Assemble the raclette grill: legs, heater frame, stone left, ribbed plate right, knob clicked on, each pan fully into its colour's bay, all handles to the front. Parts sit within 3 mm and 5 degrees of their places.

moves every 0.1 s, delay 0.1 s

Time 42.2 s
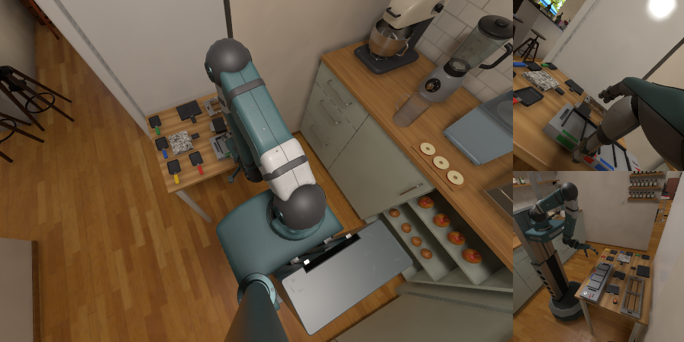C565 R473692364474588540460452578096t515488623i521606624m504606625e487576348 E472565

hold
R498498501
R495494502499499500500
R488488505497498499500
R480482508495497498500
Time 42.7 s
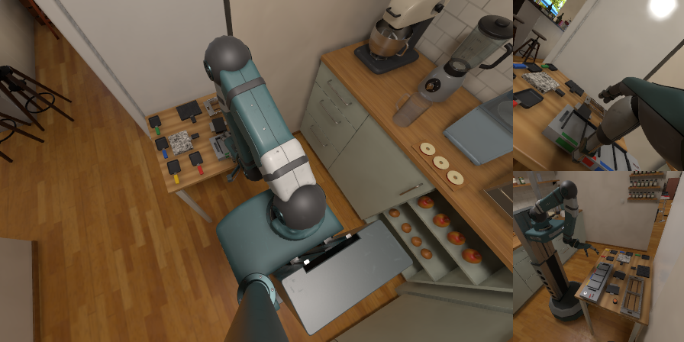C565 R471690365474588539459453578096t515488623i521606624m504606625e487574347 E472565

R472475510493496498500
R465468511492495497500
R461463511492494496500
R459462509491494496500
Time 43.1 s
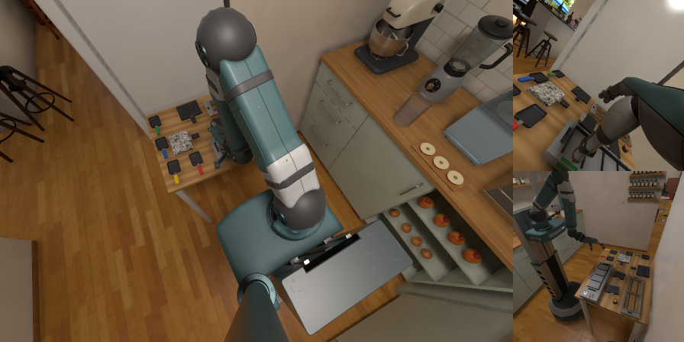C565 R458679369475593528453463580096t515488623i521606624m504606625e489555334 E472565

R458463506491494496500
R457462503491494495500
R457461500491494495500
R457462497491494495500
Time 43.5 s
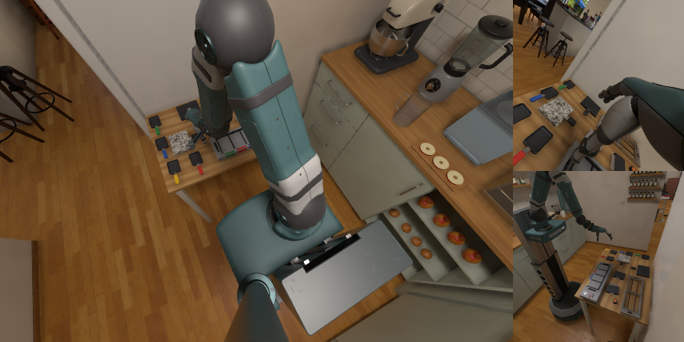C565 R441662372480597514444477579096t515488623i521606624m504606625e495540317 E472565

R457462494491494494500
R458462492491495494500
R462465491492495495500
R469471491494496495500
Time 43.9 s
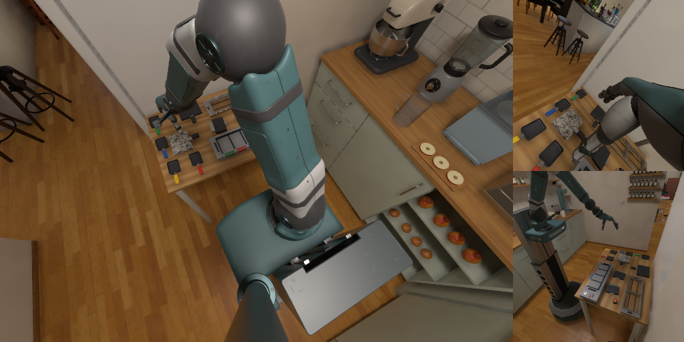C565 R423646369487599500436492576096t515488623i521606624m504606625e497535307 E472565

R477479492495497496500
R485487494497498498500
R492493496
hold
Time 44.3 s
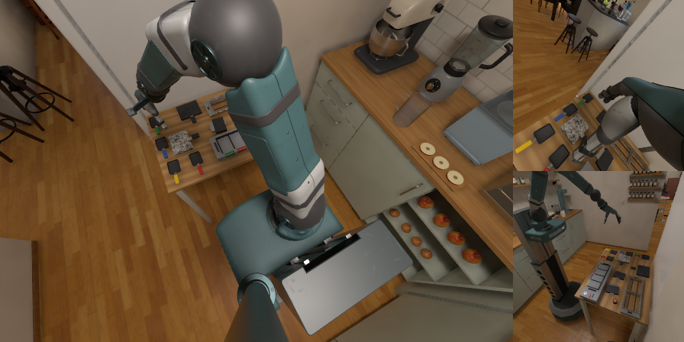C565 R414638366492599493433500574096t515488623i521606624m504606625e496535305 E472565

R499500499
hold
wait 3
R500503500
R500508500e500508500
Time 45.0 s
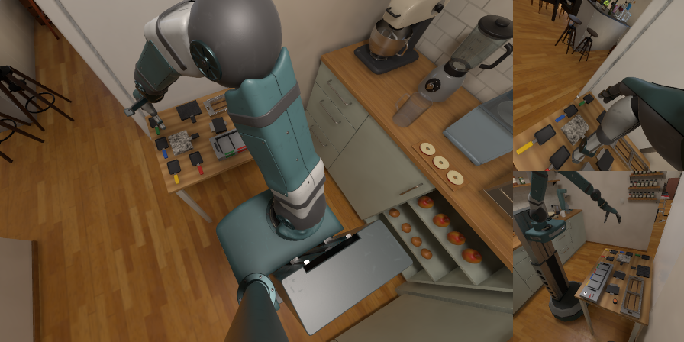C565 R414638366492599493433500574096t515488623i521606624m504606625e496535305 E472565

R500513500e501514499
R501517500e501519499
R500521500e500521500
R500526500e498523501
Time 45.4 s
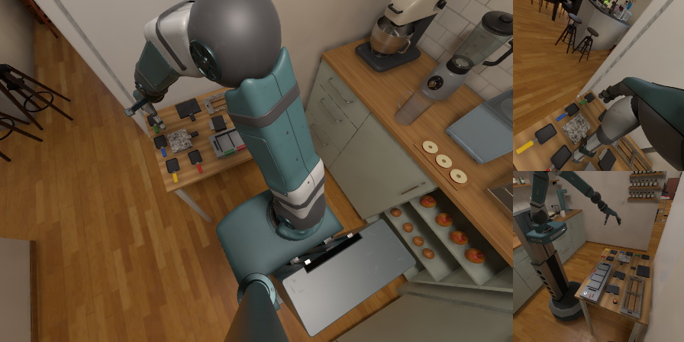C565 R414638366492599493433500574096t515488623i521606624m504606625e496535305 E472565

R500526500e498523502
R500523500e499521501
R500520500e500520500
R500520500e500520500
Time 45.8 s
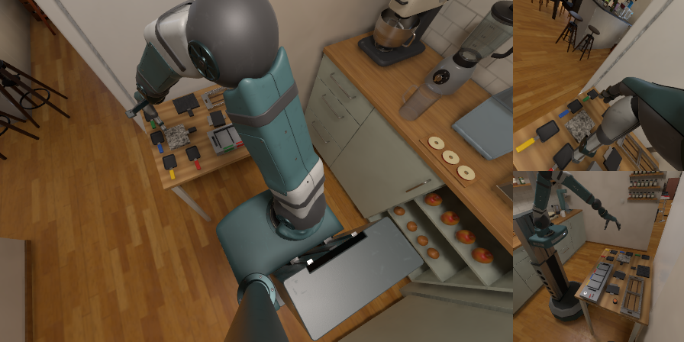C565 R414639366492599493433500574096t515488623i521606624m504606625e495535305 E472565

R500520500e500520500
R500520500e500520500
R501519500e500520500
R501519500e501520500
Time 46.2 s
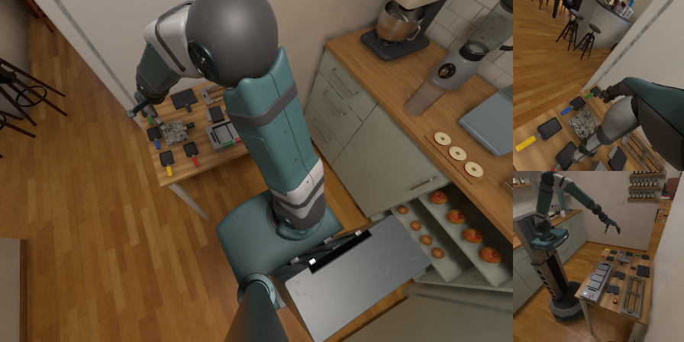C565 R414639366492599493433500574096t515488623i521606624m504606625e495535305 E472565

R500520500e500521500
R500521500e500521500
R500520500e500521500
R500520500e500521500
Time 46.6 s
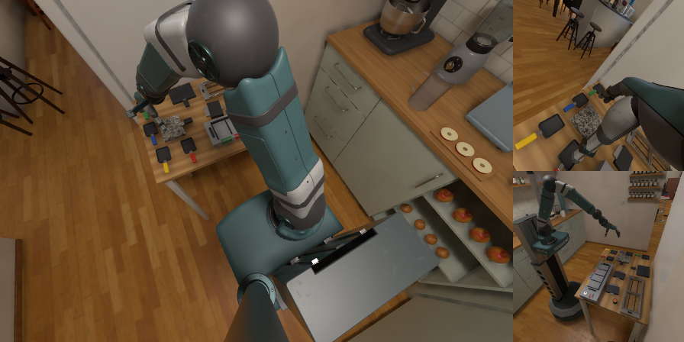C565 R414639366492599493433500574096t515488623i521606624m504606625e495535305 E472565

R500519500e500521500
R500521500e500521500
R500522500e499521501
R500520500e500520500
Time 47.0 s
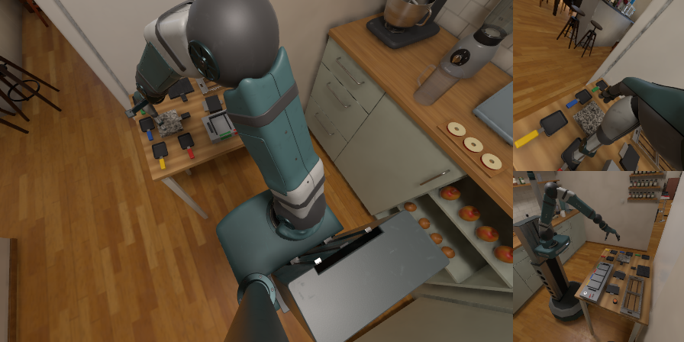C565 R414639366492599493433500574096t515488623i521606624m504606625e495535305 E472565

R500519500e500520500
R501519500e500520500
R501519500e500520500
R500516500e502519499
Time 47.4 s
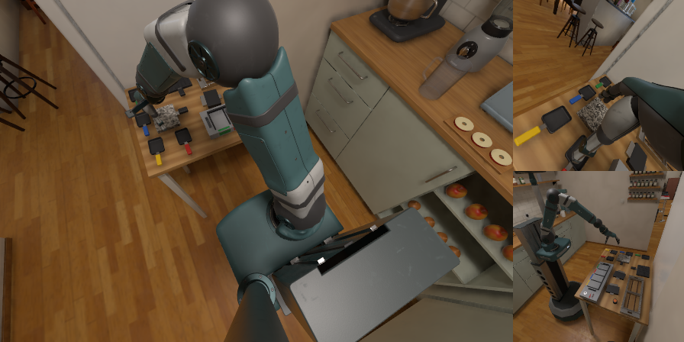C565 R414639366492599493433500574096t515488623i521606624m504606625e495535305 E472565

R500511500e502516498
R500506500e501509499
hold
hold
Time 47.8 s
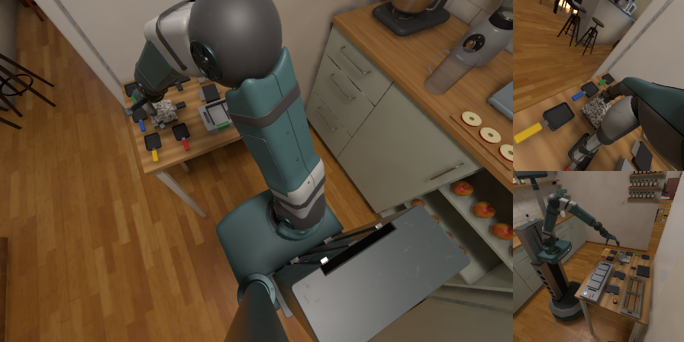C565 R414637366492599493433500574096t515488623i521606624m504606625e496535305 E472565

hold
hold
E507499
E529496
E560491
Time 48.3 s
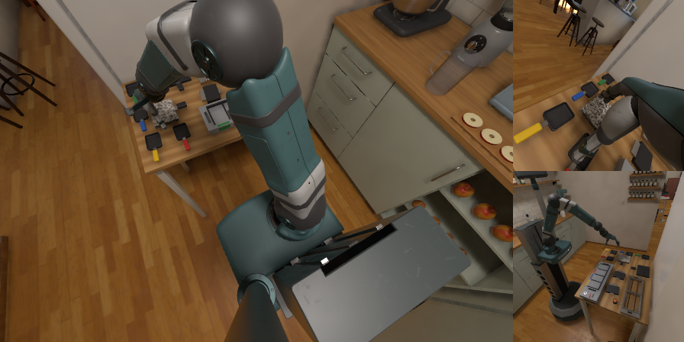C565 R416638367492599493434500575096t515488623i521606624m504606625e497535305 E473565

E594486
E621482
E638479
E642478
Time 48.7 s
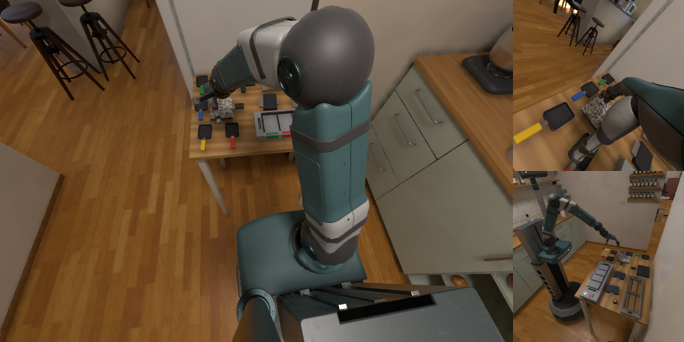C562 R474639388490599497468500595096t515488623i521606624m504606625e524536300 E496562

E633480
E610484
E577489
hold
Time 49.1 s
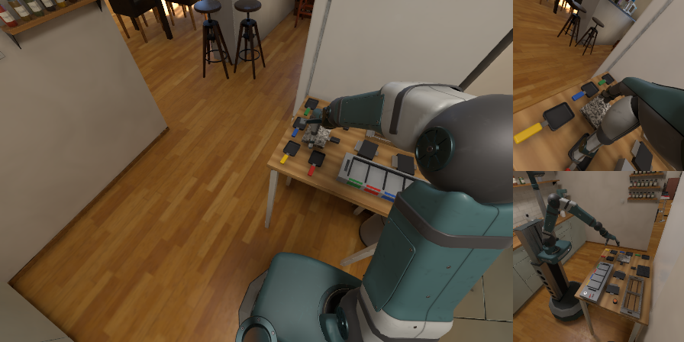C557 R559640378490599503522500598096t515488623i521606624m504606625e556537276 E527557

hold
hold
hold
hold
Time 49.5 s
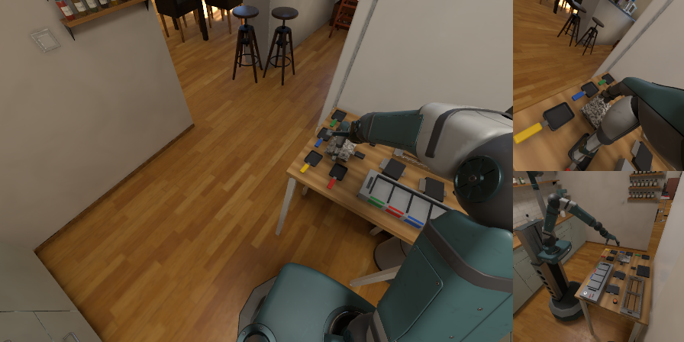C556 R574640371490599504532500595096t515488623i521606624m504606625e560537270 E533556

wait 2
B503500496
B512500484
B526499467
R503501502 B539498450
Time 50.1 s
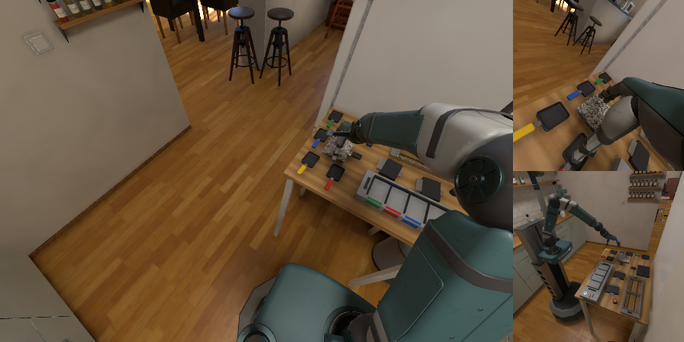C556 R574640371490599504532499595096t515488623i521606624m504606625e559537270 E533556

B547498441
B550497438
R500500499 B547497440
B540498449
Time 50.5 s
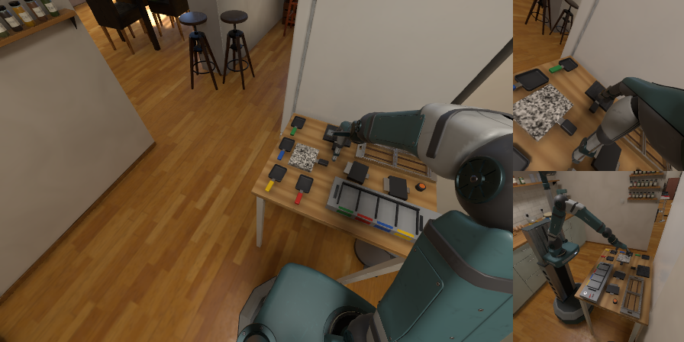C556 R574640371490599504532500595096t515488623i521606624m504606625e557537268 E533556

B529499465
R498499498500500500500 B515500482
B503500491
R498498499 B497500487
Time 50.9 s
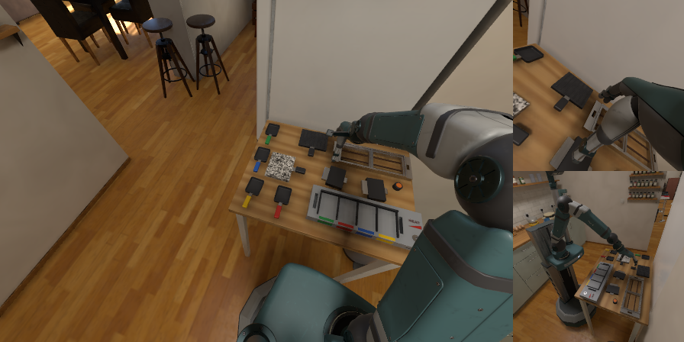C556 R573641371490599503532500595096t515488623i521606624m504606625e559538269 E533556

B495500473
R502501500 B495500459
B494500447
R501500499 B493500439
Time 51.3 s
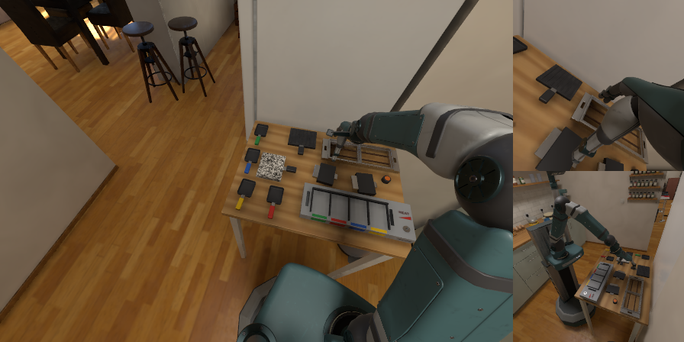C556 R574641371490599503532500595096t515488623i521606624m504606625e559538270 E533556

R501499500 B491500432
B491500427
B491500423
B491500423
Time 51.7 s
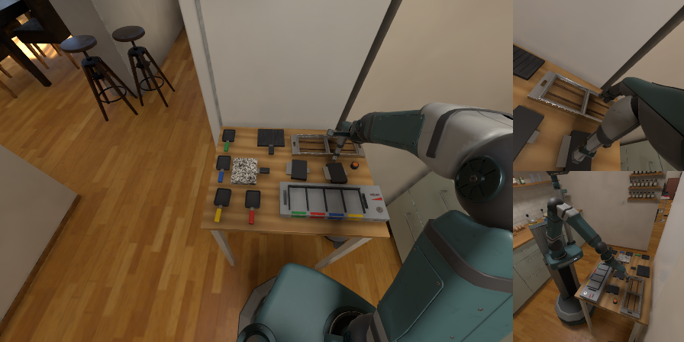C556 R574640371490599503532500595096t515488623i521606624m504606625e559538271 E533556

B490500425
R500500499 B491500429
B492500435
B493500444
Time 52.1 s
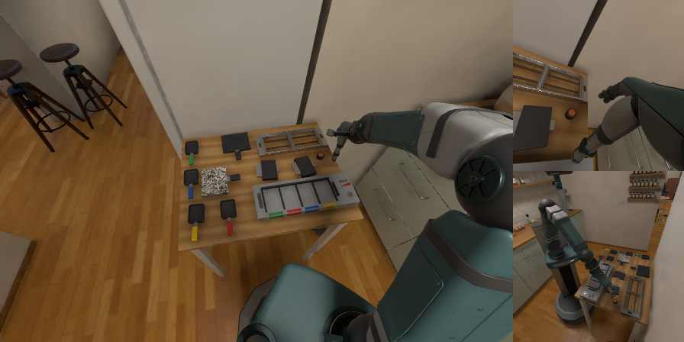C556 R574640371490599503532500595096t515488623i521606624m504606625e559538271 E533556

B494500455
B496500467
R500500500 B497500479
hold
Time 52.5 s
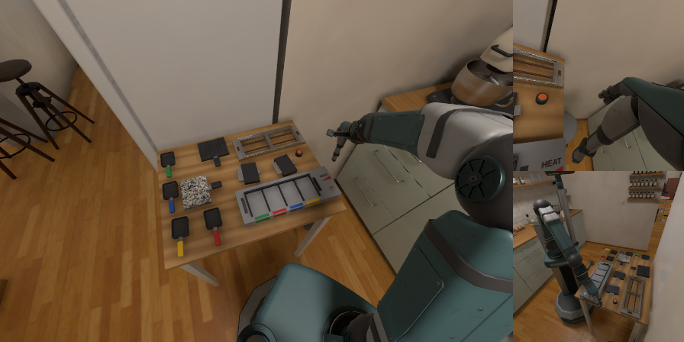C556 R574640371490599503532500595096t515488623i521606624m504606625e560538270 E533556

R499500500
hold
hold
hold
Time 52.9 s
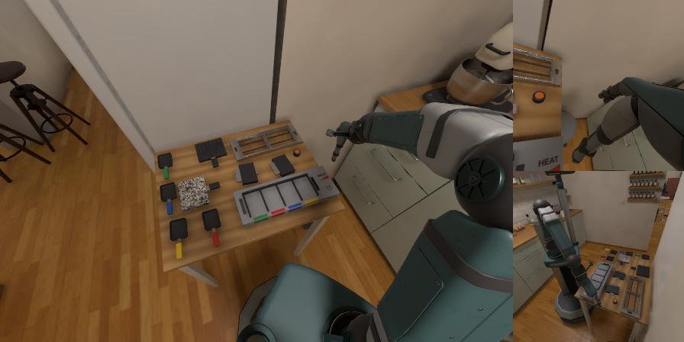C556 R574640371490599503532500595096t515488623i521606624m504606625e560538270 E533556

R499500500
R495501501500499500500
R489502502500498500500
R478504503500495500500
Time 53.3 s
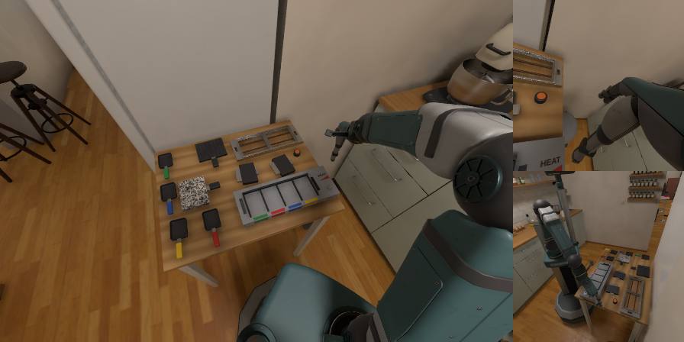C556 R572641371490599503531500595096t515488623i521606624m504606625e560538270 E533556

R466506504500493500500
R454508504500491500500
R445510503500489500500
R440510501500488500500
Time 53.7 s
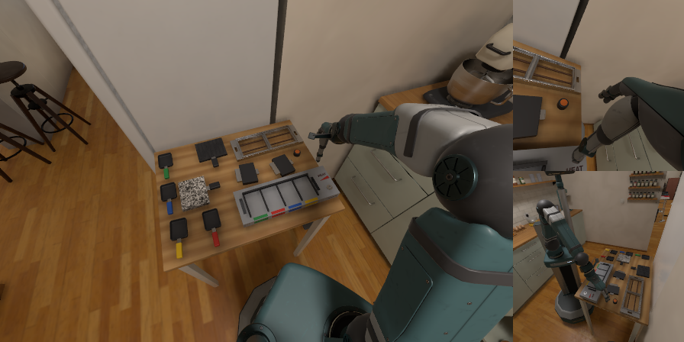C556 R556644373490599502520500598096t515488623i521606624m504606625e556538272 E533556

R439510499500488500500
R438511496500488500500
R437511493500488500500
R436510489500487500500
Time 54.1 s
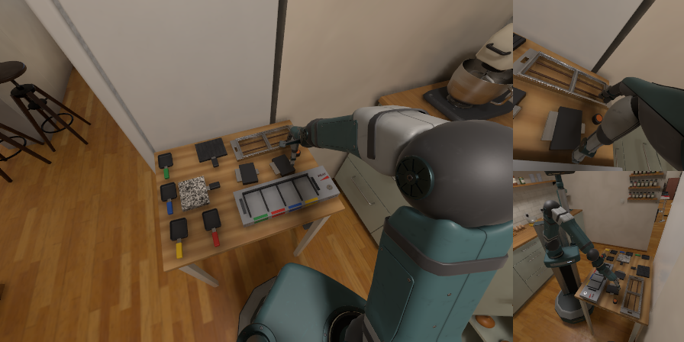C556 R531648372490599500501500600096t515488623i521606624m504606625e549540275 E533556

R438510486500488500500
R445509486500489501500
R452510486500491501500
R464516488500493501500
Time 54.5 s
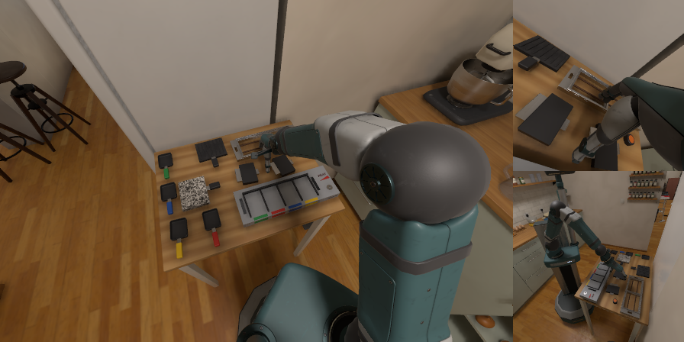C556 R507653367490600498484500599096t515488623i521606624m504606625e540542277 E533556

R475521491500495500500
R486519495
R494513498
R499507499
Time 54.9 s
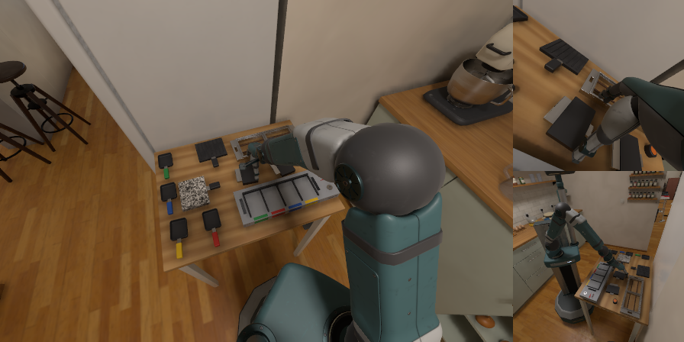C556 R498661364490599497478501598096t515488623i521606624m504606625e535545280 E533556

R500502500501500500500
hold
hold
R501504499
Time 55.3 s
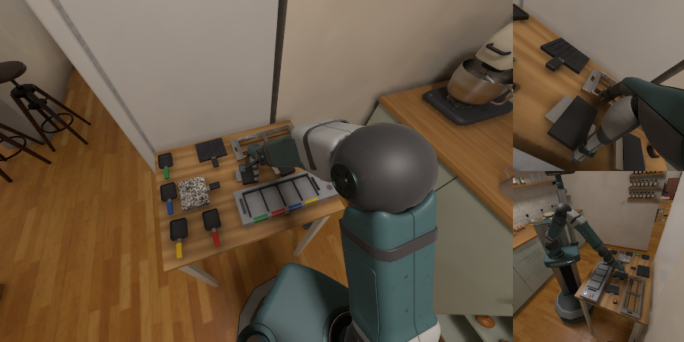C556 R498662364490599498478500597096t515488623i521606624m504606625e535546281 E533556

R502509499
R502513499
R502514499
R501512500
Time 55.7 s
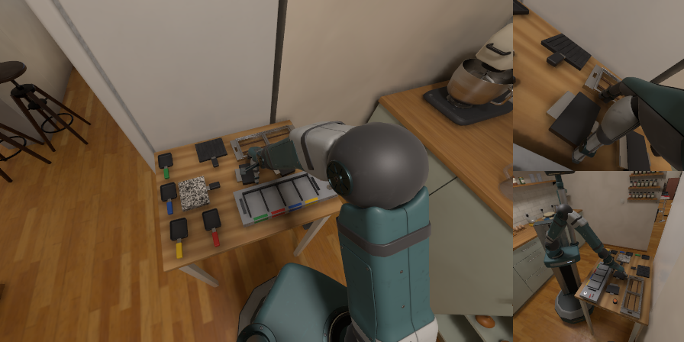C556 R498666364490599498478500598096t515488623i521606624m504606625e534547283 E533556

R500510500
R500505500
hold
hold
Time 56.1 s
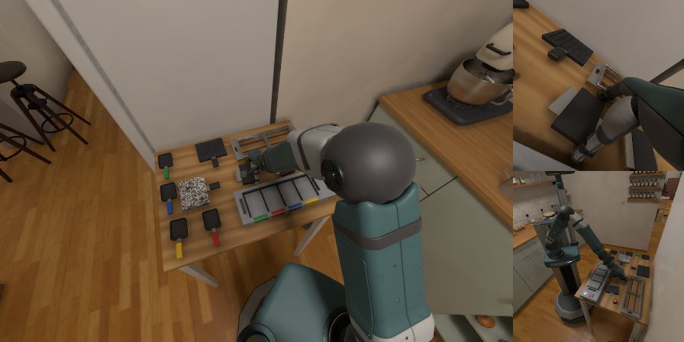C556 R499669364490599498478500598096t515488623i521606624m504606625e533549285 E533556

Rt500511501i500489501m500488500
hold
Rt500513501i500487500m500488500
R500500500t500508502i500496501m500499500
Rt501528502i499485502m500494500
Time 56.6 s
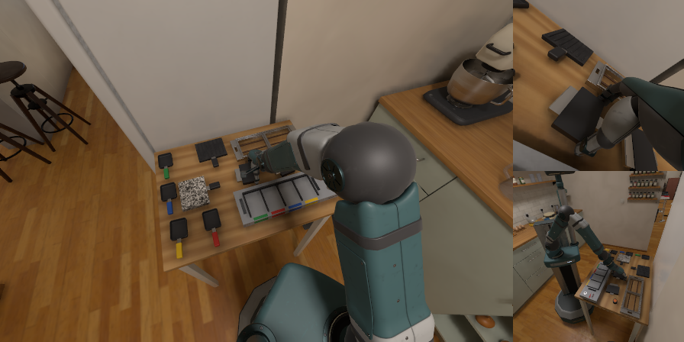C556 R499669364490599498478500598086t515495624i521596625m504596625e533549285 E533556

Rt502547498i499472502m500488500
Rt503551494i499466500m500484499
Rt503550493i499464499m501483499
hold
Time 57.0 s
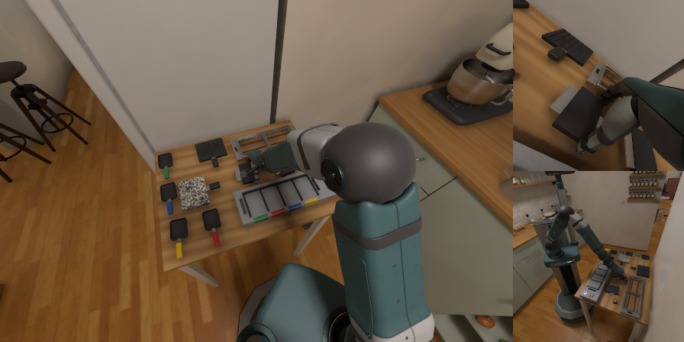C556 R499669364490599498478500598082t514500625i522598626m503595625e533549285 E533556

Rt505548492i497460498m501497500
Ri496458498
R500497500
R500492500
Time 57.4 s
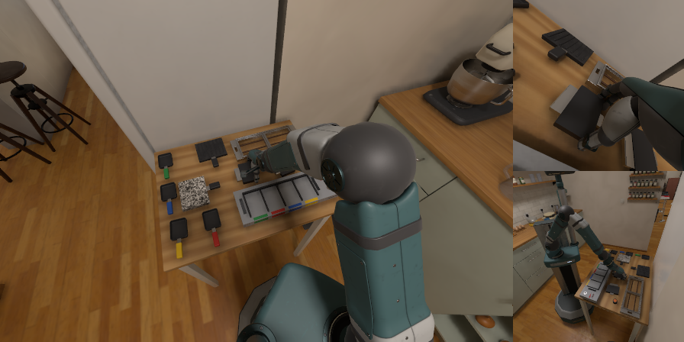C556 R499669364490599498478500598075t514503625i523600625m503585625e533549285 E533556

R499487503501499500500
R498483507503497499500
R496479513506494497500
R494474518508490495500t506546493
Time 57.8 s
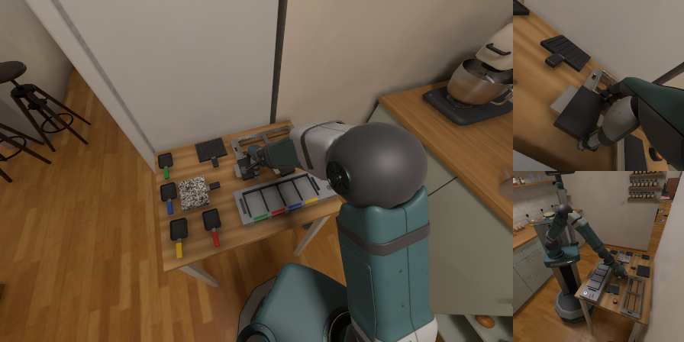C556 R498663366492600501475497597075t514503625i523600625m503585625e534548283 E533556

R492469522511488493500
R491466524512487493500
R492468523512488493500
R494474520510490494500
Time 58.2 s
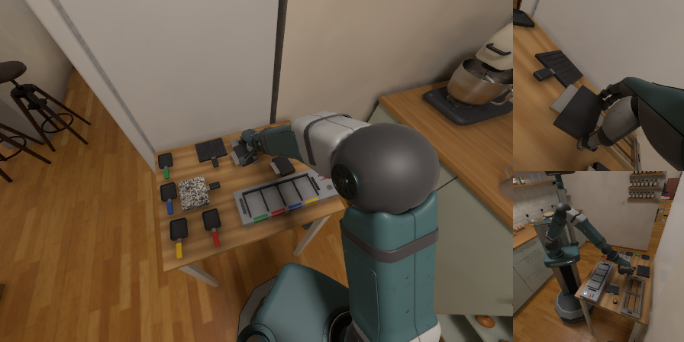C556 R495650376501599516457486589075t515503625i523600625m503585625e535546281 E533556

R495480515508493495500
R497487510505495497500
R498493505503498498500
hold
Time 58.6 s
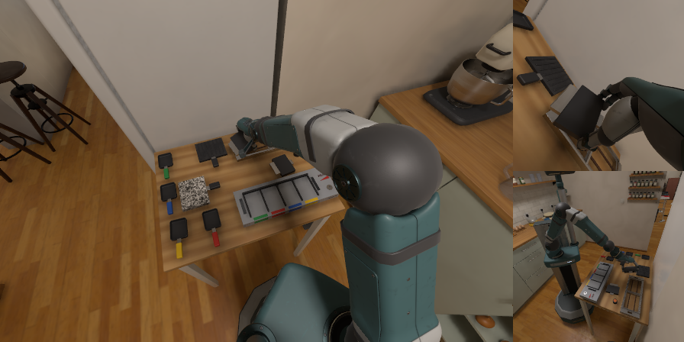C556 R494643383506596526448481583075t515503625i523600625m503585625e535545280 E533556

R500499500t506546492i496456497m502499500
R500499499500500500500
hold
B498500497
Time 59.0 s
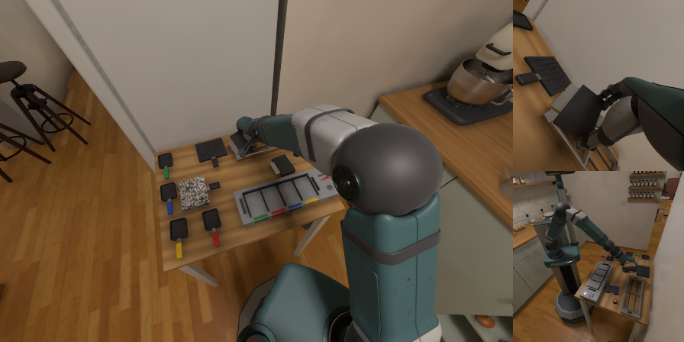C556 R494642383506596526447481583075t517503626i522600625m503585625e535545280 E533556

B493500491
B486500480
R500499499 B478501469
R501499499t502546493i497456498 B470501459
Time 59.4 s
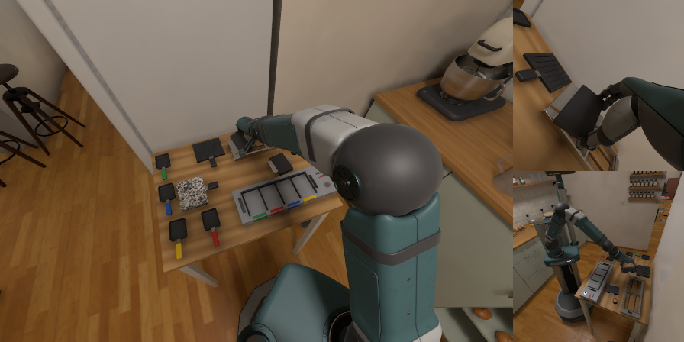C556 R494642383506596526447481583075t517503625i522600625m503585625e535545281 E533556

B463502452
R500499499 B457502444
B452503437
B447503431
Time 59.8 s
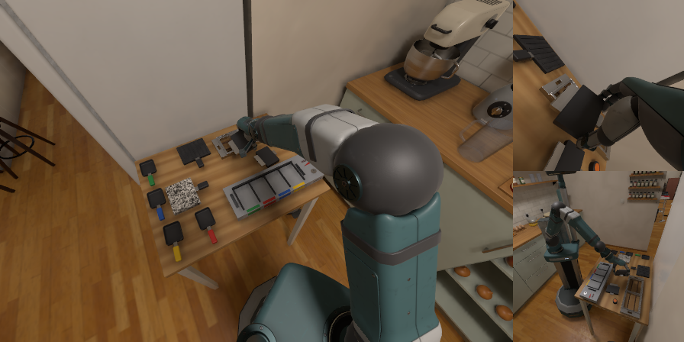C556 R494642383506596526447481583075t516503626i521600625m503585625e535545282 E533556

B444504427
R500499499 B441504423
B438505420
R500499500 B437505419
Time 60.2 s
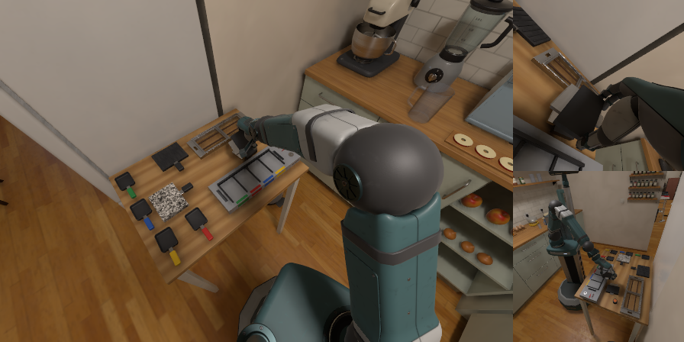C556 R494642383506596526448481583075t516503626i521600625m503585625e535545282 E533556

Rt502546493m503499501 B438505419
B439505422
B441505425
B444504430
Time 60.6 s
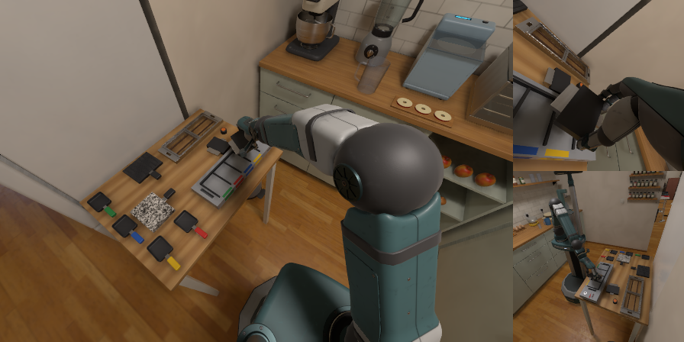C556 R494642383506596526448481583075t515503625i522600625m503585626e535545282 E533556

B448504435
B453504440
R500500500 B459503447
B465502457
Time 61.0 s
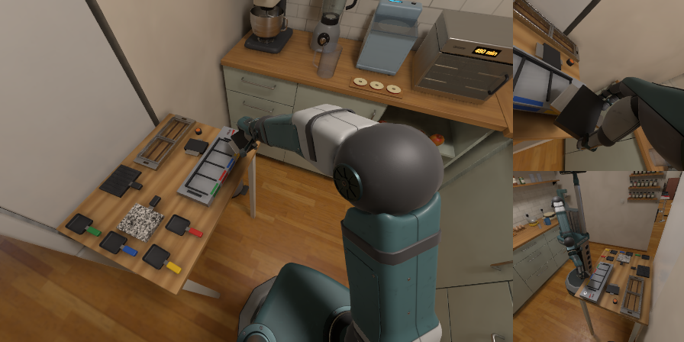C556 R494642383506596526448481583075t515503625i522600625m503585626e535545282 E533556

B472502466
B479502474
R500500501 B487501484
R499500500 B494501493
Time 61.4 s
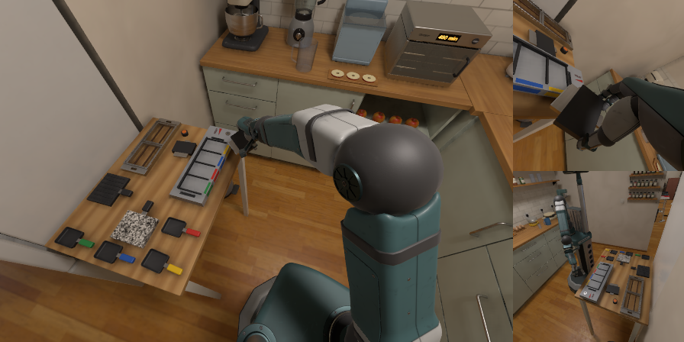C556 R494642383506596526447481583075t515503625i522600625m503585626e535545281 E533556

B492501498
Rt503545493i497455498m504498500 B481501498
B467501500
B454501504
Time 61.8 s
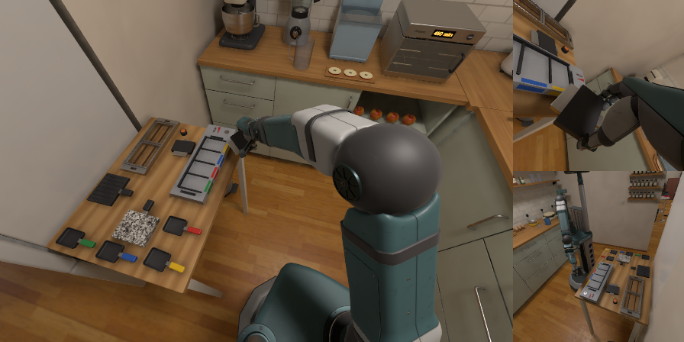C556 R494643383506596526447481583075t515503625i522600625m503585626e535545281 E533556

B445500506
B441500506
B442500506
B446500505
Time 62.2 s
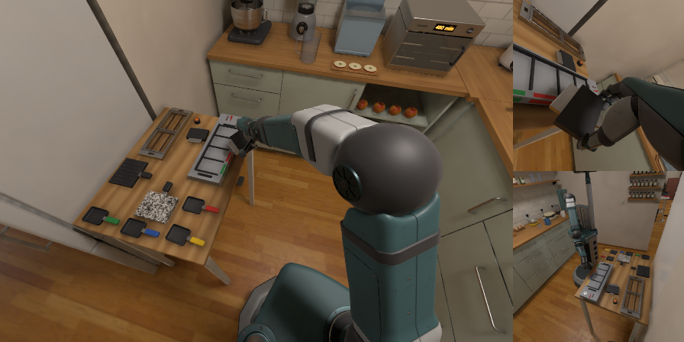C556 R494642383506596526447481583075t515503625i522600625m504585626e537545283 E533556

B455500505
B467500505
B481500505
R500500501
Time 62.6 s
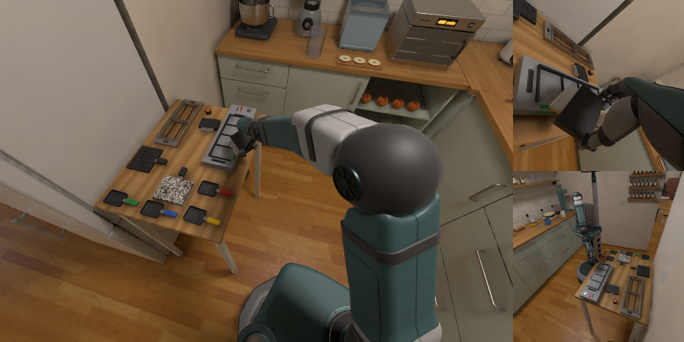C556 R494642383506596527447480583075t515503625i522600625m504585626e536545281 E533556

hold
hold
Ri496454497
hold
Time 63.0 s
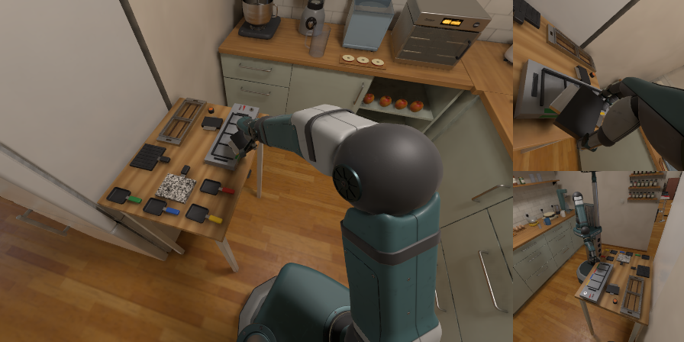C556 R494642383506596526447481583075t515503625i522600625m504585626e535545280 E533556

hold
hold
hold
hold
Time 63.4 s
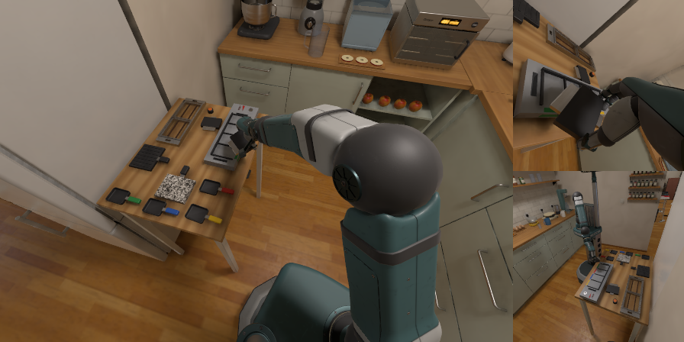C556 R494642383506596526447481583075t515503625i522600625m504585626e535545280 E533556

R500499502501499499500
R499499506503497498500
R497499512506495496500
R495498517509493494500
R494498523512491492500
